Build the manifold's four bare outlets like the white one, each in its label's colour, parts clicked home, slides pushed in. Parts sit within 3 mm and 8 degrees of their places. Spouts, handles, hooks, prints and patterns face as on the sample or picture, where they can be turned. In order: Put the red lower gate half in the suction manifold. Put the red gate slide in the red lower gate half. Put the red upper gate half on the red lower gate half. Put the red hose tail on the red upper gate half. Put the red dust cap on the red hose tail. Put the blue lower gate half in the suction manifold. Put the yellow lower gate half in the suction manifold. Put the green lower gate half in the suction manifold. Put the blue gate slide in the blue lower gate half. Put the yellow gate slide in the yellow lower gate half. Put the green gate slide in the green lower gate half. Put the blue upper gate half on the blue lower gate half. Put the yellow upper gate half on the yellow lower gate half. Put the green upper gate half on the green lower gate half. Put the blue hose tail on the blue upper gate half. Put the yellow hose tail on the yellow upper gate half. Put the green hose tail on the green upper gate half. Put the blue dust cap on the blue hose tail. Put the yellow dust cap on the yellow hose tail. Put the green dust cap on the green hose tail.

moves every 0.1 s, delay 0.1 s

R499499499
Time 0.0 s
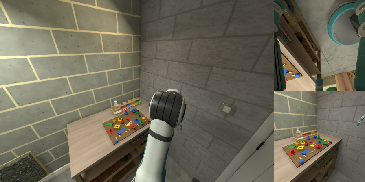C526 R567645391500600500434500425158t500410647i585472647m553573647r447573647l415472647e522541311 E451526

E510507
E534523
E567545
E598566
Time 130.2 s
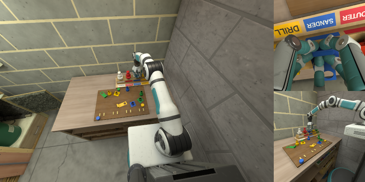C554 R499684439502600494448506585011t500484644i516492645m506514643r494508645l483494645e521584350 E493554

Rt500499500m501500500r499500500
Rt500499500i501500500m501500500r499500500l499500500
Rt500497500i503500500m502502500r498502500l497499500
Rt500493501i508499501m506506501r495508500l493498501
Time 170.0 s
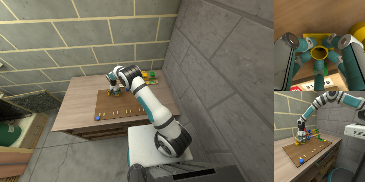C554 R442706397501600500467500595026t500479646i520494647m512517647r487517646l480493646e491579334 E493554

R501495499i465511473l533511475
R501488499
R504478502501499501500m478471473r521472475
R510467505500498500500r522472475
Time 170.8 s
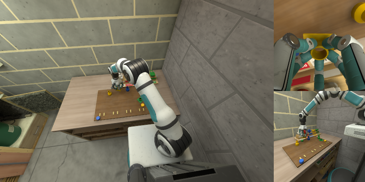C554 R453685404500600500461500592025t500480646i519495646m512516646r487517646l481493645e500567332 E493554

R538474524500494500500
R539476525500494500500
R540478526500494500500
R541481526500494499500
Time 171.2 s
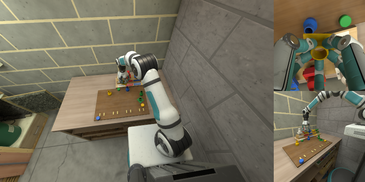C554 R469675416499600500453500588025t500480646i519495646m512516646r487517646l481493645e509563335 E493554

R541482526500493499500
R541484527500493500500i465509473r522472475l531512476
R542486527500494500500
R543489527500494500500
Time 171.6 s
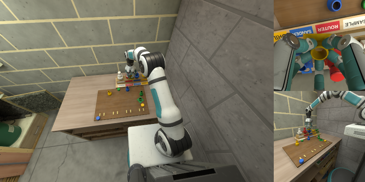C554 R487668428500600500444500583025t500480646i519494646m512516646r487517646l481494645e517565339 E493554

R543491528500493500500
R544493528501493500500
R544498528501494499500
R543502527500494499500
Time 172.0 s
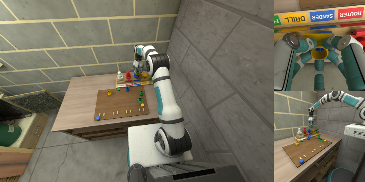C554 R506666441500600500436500577025t500480646i519494646m512516646r487517646l481494645e525571345 E493554

R538509524500494500500
R531517519501495500500
R521520513501496500500
R511517506
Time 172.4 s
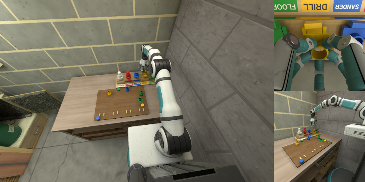C554 R520672450500600500430500571025t500480646i519494646m512516646r488517646l481494645e531583351 E493554

R504510501
R501503499
hold
hold
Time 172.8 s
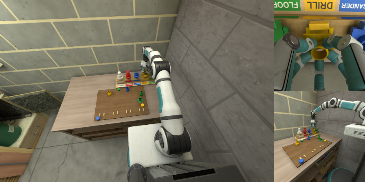C554 R521675450500600500430500571025t500480646i519494646m512516646r488517646l481494645e531585352 E493554

R501500499499500501500
R501502499498501501500
R501507498
R501510498
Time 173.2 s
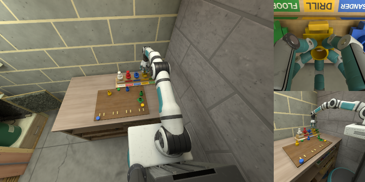C554 R520677450499600498430501572025t500480646i519494646m512516646r488517646l481494645e531588353 E493554

R501510499
R501508499
R501505498i464509473m477471473l532510477
hold
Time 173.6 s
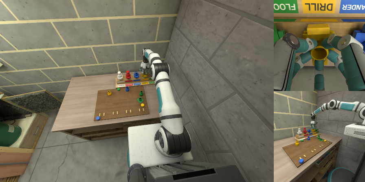C554 R521681450499600498430501572025t500480646i519494646m512516646r487517646l481494645e531590354 E493554

hold
R501498499
R501499499
R501504499
R501508499i464508472r522473475l531512476
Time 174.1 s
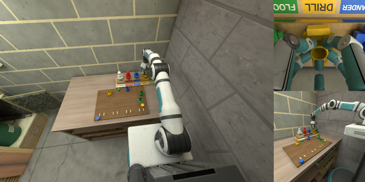C554 R521682450499600498430501572025t500480646i519494646m512516646r488517646l481493645e531590354 E493554

R501512499
R501516499499500500500
R501518498i466511474m479470473r521471475l532511476
R501519499
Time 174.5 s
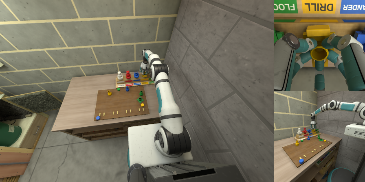C554 R520682452499600499430500572024t500480646i519494646m512516646r488517645l481493645e531592356 E493554

R501520498
R501519498
R501513498
R501506498
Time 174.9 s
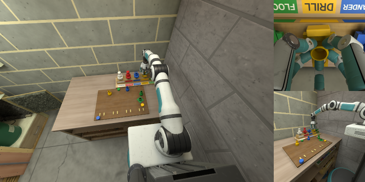C554 R520682452499600499430500572024t500480646i519495646m512516646r488517645l481493645e531592356 E493554

R501502498
R501498498
R501497498
hold
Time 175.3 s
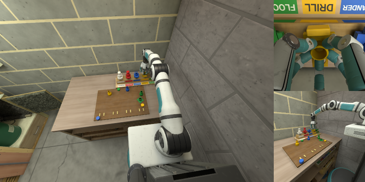C554 R521682450499600498430501572025t500480646i519495646m512516646r488517646l481493645e531591354 E493554

hold
hold
Rt500520488i473508481m483477481r517477482l525509483
Rt500507497i490503495m494491495r506491495l509503495
Rt500499500i500500501m500499500r501500500l501500500
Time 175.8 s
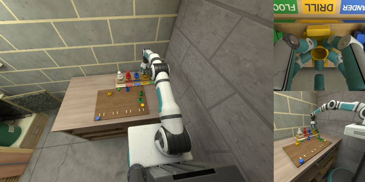C554 R521682450499600498430501572025t500480646i520495646m512516646r487517646l481493645e531590354 E493554

Ri501500500m501500500r500501500l499500500
Rt500500499m500500499
R501499499t500500499i500500499m500500499r500500499l500500499
Rt500498499i501500499m501501499r499501499l499499499
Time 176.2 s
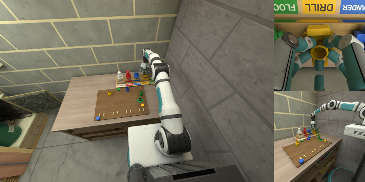C554 R521681450499600498430501572030t500478646i522494647m513518647r486519647l479493646e531590354 E493554

hold
Rt500499500i501500499
hold
R501498499i501499500m501501500
R501492498t500499501i501499501r500500501l499500501
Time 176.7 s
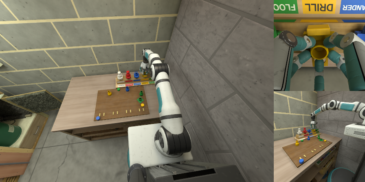C554 R521681450499600498430501572033t500476646i523494646m514519646r485520646l478492645e531590354 E493554

R501485496500501501500r500501501
R499480487500505500500i501499501l498500502
R497480475500510500500l499500501
R494486463500514500500m500501500
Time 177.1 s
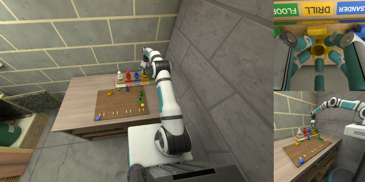C554 R520674445499600498436501577034t500475647i524493647m515520646r485521647l476492647e531578349 E493554

R493496456500516500500
R492503454500517499500
R493507455500518499500
R493509455500518500500
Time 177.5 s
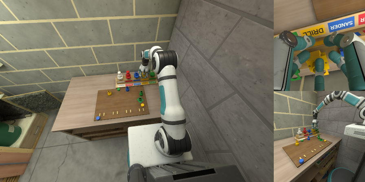C554 R516675426499600499459500591035t500475647i524492647m515521646r485521647l476492647e530560339 E493554

R493511454499517500500
R493512454499517500500
R493513455500517500500
R493514455500517500500
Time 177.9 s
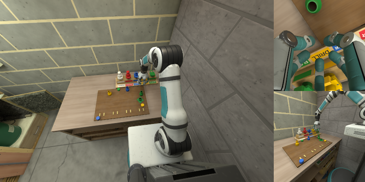C554 R512680406499600500484500599035t500475647i524492647m515521646r485521647l476492647e528551330 E493554

R494515455500518500500
R493516456500518500500
R493518457500517500500
R494519461500515500500
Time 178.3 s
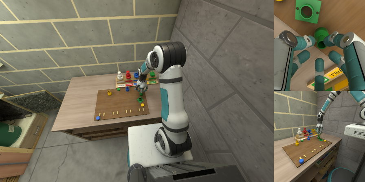C554 R509688387500600500511500599035t500475647i524492647m515521646r485521647l476492647e526546325 E493554

R496517468500512500500
R498514479500508500500
R499510488500505500500
R500505495
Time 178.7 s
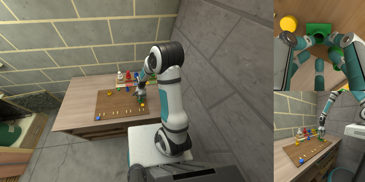C554 R507695377500600501525499597035t500475647i524492647m515521646r485521647l476492647e524546324 E493554

hold
hold
hold
R501512500t500497500i503499500m502502501r498502500l497500500
R501524500
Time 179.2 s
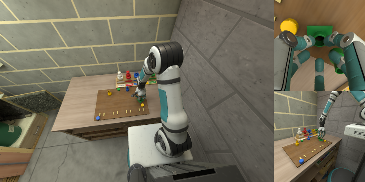C554 R507697377500600500525500597036t500474647i525492647m515521646r485521647l475492647e523548326 E493554

R501525500m502502500r498502500
R501517499
R502509498
hold
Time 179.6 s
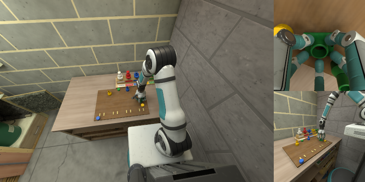C554 R507706377500600500525500597041t500472647i527492647m517523646r483523647l473492647e522553331 E493554

hold
hold
Rt500504500i496501500m498498500r502497500l504501500
Rt500505500i494502500m497497500r503496500l505501500
Rt500505500m497497500r503496500l505501500
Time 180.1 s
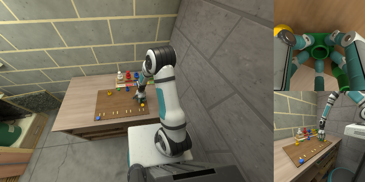C554 R507706377500600500525500597036t500475647i524492647m516522646r485521647l475492647e522553331 E493554

Rt500505500i494502499m497496500r503496500l506502500
Rt500505500i494502499m498496500r503496500l505502500
Rt500503500i499500500m498496500r501500500l506502500
Ri497500498m499499499r502498498l503501498
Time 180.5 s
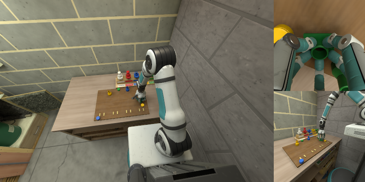C554 R507706377500600500525500597029t500479647i521494648m514519647r486519648l479494648e522553331 E493554

Rt500511494i483505491m491488492r510486491l516505491
Rt500521487i470509480m483477482r517475481l528509480
Rt500527482i463512472m478471474r522469473l535511472
R501495500t500525483
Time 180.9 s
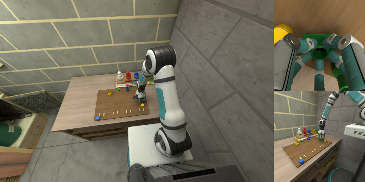C554 R507706377500600500525500597025t500481646i520495646m513517646r487517646l482494646e522553331 E493554

R501487500i464510473l534511474
R501476500500499500500r522471475
R502463502500497500500
R505455508500495500500
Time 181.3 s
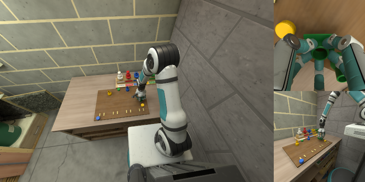C554 R508696377500600500523500597025t500481646i520495646m513517646r487517646l482494646e524547325 E493554

R509452516500492500500
R513456524499489500500
R516462532499487500500
R519469538500486500500
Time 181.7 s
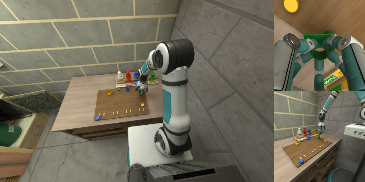C554 R513677388500600500507500600025t500481646i520495646m513517646r487517646l482494646e529541319 E493554

R522476542500484500500
R523483545500483500500t500524484i464509472r523472474
R524489546500483500500
R524494547501483500500
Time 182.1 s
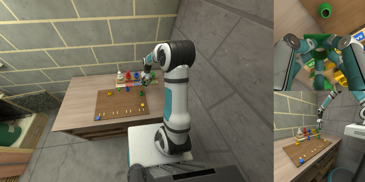C554 R522669408500600499482501598025t500481646i520495646m513517646r488517646l482494646e533546326 E493554

R524497547501482500500
R524500547501482499500
R524503547501483499500
R523506547501483500500
